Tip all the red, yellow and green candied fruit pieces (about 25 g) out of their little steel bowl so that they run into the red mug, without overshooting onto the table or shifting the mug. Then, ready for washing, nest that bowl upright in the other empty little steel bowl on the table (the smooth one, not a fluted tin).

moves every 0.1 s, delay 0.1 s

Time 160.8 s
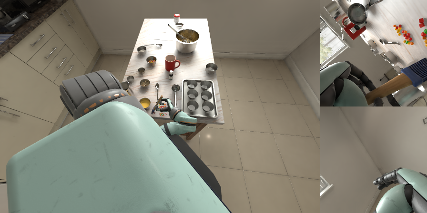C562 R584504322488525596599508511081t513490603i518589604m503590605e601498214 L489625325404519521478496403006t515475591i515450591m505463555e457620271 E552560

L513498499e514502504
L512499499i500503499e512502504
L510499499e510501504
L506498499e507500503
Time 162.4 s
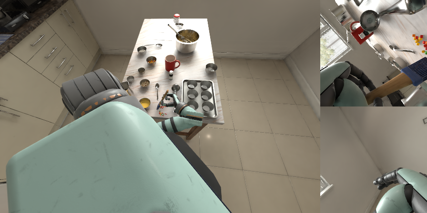C562 R584504322488525596599508511081t513490603i518589604m503590605e601498214 L495621332405519526473496404006t515475591i515450592m505463555e461622281 E552560

L497489530499515495500
L494490530497515492500
L492491529495514489500
L491492529494513488500
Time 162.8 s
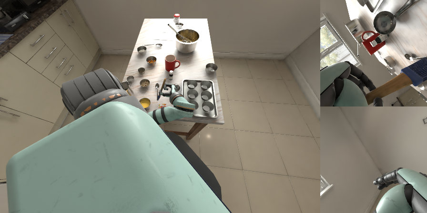C562 R584504322488525596599508511081t513490603i518589604m503590605e601498214 L494617346415529545452496412006t515475591i515450592m505463555e452621295 E552560

L492492530493513489500
L493493530492513489500
L494494530492513489500e468480527
L494495529492513490500e467476528
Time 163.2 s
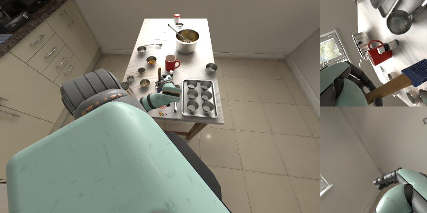C562 R584504322488525596599508511081t513490603i518589604m503590605e601498214 L492615362435550556433496426006t515475591i515450592m505463555e436613309 E552560

L495496528491513490500
L496497526490513490500
L496498525490513491500
L497500523490513492500
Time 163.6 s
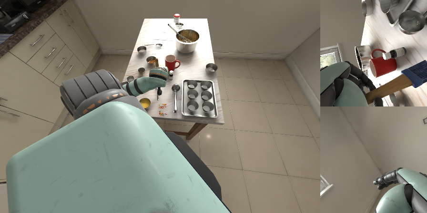C562 R584504322488525596599508511081t513490603i518589604m503590605e601498213 L491615373452565559421496439006t515475591i515450592m505463555e426605317 E552560

L498501521489513492500
L499503519488513492500
L500504516488513493500
L500505513488513494500
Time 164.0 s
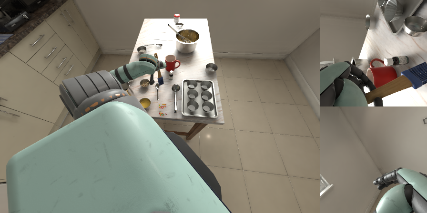C562 R584504322488525596599508511081t513490603i518589604m503590605e601498213 L491617382471579554410497457006t515475591i515450592m505463555e415590324 E552560

L501507511488513494500
L502508508488513495500
L502509504487512496500
L502511500486512496500
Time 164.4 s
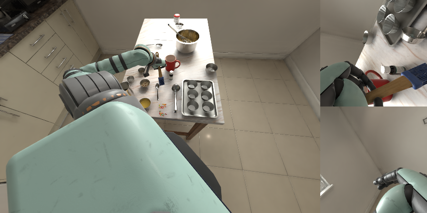C562 R584504322488525596599508511081t513490603i518589604m503590605e601498213 L493621386488590542403498476006t515475591i515450592m505463555e411579330 E552560

L504512498487513497500
L505513495487513498500
L505513491486512498500
L505515487486511499500
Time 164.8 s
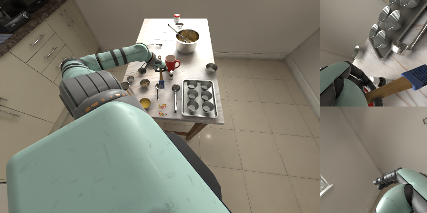C562 R584504321488525596599508511081t513490603i518589604m503590605e601498213 L496628385498597524400499495006t515475591i515450592m505463555e413572336 E552560

L504517483485510500500
L500520478484506500500
L496521475484502500500
L496517478486500500500
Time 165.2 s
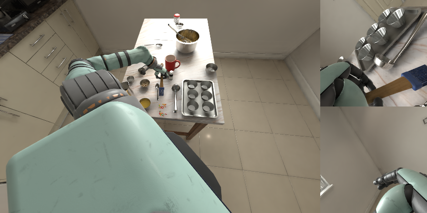C562 R584504321488525596599508511081t513490603i518589604m503590605e601498213 L496637376500600501400500507006t515475591i515450592m505463555e417575338 E552560

L497512484490500500500
L498506490495500500500
L500501496
hold
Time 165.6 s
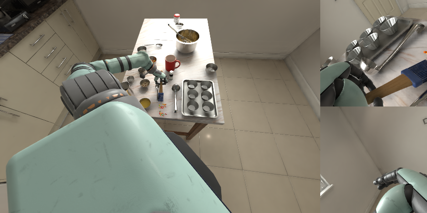C562 R584504321488525596599508511081t513490603i518589604m503590605e602498213 L495642370500599488400501507006t515475591i515450592m505463555e417578336 E552560

hold
L500500498499500500500
L500502497498500500500
L499504496497500500500
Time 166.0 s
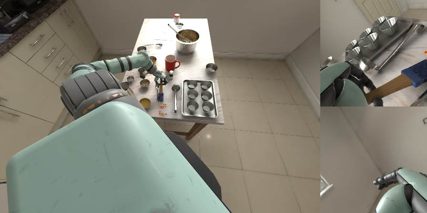C562 R584504321488525596599508511081t513490603i518589604m503590605e601498213 L496642370500599487400501507006t515475591i515450592m505463555e418579337 E552560

L499506494497499499500
L498503491498498499500
L495500490499496500500
L494499489500495500500
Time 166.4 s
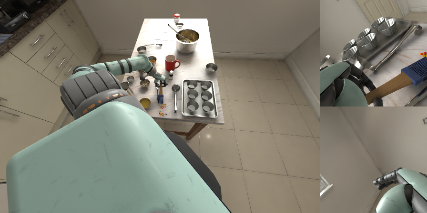C562 R584504321488525596599508511081t513490603i518589604m503590605e601498213 L494645367501599483400502504006t515475591i515450592m505463555e416580334 E552560

L494498488500495500500
L495498488500496500500
L496499488500496500500
L498499489500496500500
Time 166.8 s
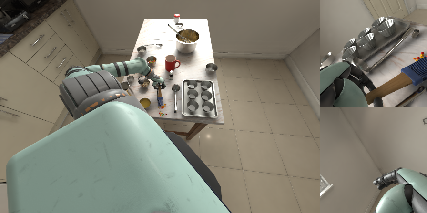C562 R584504321488525596599508511081t513490603i518589604m503590605e602498213 L492645362502599484400502497006t515475591i515450592m505463555e412578331 E552560

L498498491500497500500
L499498493500498500500
L500498495
L500497500
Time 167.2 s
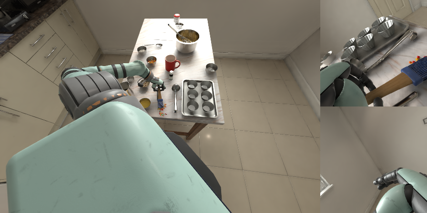C562 R584504322488525596599508511081t513490603i518589604m503590605e602498213 L492645359503599484400502493006t515475591i515450592m505463555e410578330 E552560

L500495505
L504493510500503500500
L508491513500506500500
L513491514500507500500
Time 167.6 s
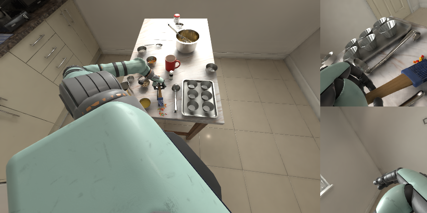C562 R584504322488525596599508511081t513490603i518589604m503590605e602498213 L494643364502599483400502498006t515475591i515450592m505463555e413577333 E552560

L517493513501508500500
L519496509501508500500
L518500504500507500500
L514500501500505500500
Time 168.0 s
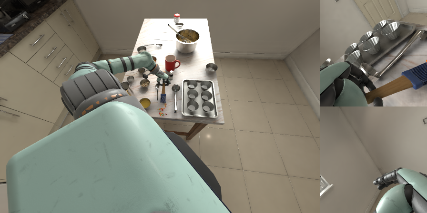C562 R584504321488525596599508511081t513490603i518589604m503590605e601498213 L500642368500599483400502509006t515475591i515450592m505463555e420579338 E552560

L510499499501503500500
L505499499
hold
L500498499
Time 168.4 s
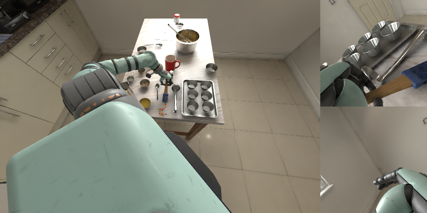C562 R584504321488525596599508511081t513490603i518589604m503590605e601498213 L504642368500599484401502512006t515475591i515450592m505463555e424581340 E552560

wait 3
L500500499
L501501499500501500500
L501502497
L501502494500501500500
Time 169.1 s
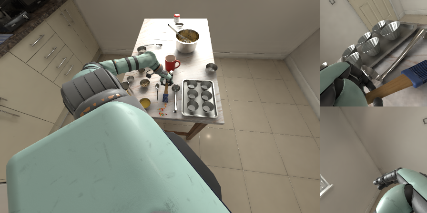C562 R584504321488525596599508511081t513490603i518589604m503590605e601498213 L505643368500599484401502513006t515475591i515450592m505463555e425582340 E552560

L501501491500502500500
L501500489
L501499488500502500500
L501498488
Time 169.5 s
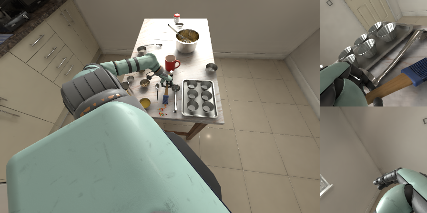C562 R584504321488525596599508511081t513490603i518589604m503590605e601498213 L505644365499599483401502515006t515475591i515450592m505463555e424582339 E552560

L500498488500501500500
L499499488500501500500
L499499489
L499498490500501500500
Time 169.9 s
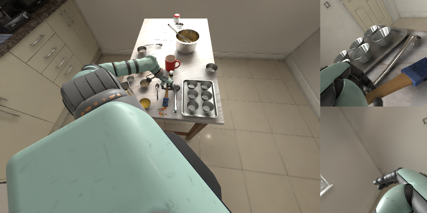C562 R584504321488525596599508511081t513490603i518589604m503590605e601498213 L505645361499599484401502517006t515475591i515450592m505463555e423582339 E552560

L499498493
L499499495
L499501498
L499503500501500500500
